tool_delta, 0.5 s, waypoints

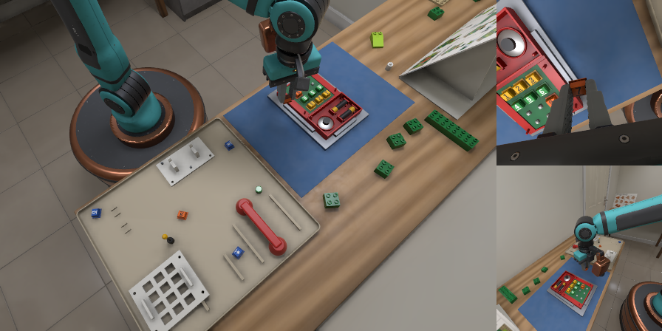R 75 545 440, -1 100 0, -94 -1 -34, 17. Camera 646, -3 91 42, 100 3 0

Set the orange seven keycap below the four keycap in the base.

R440391525501499465483
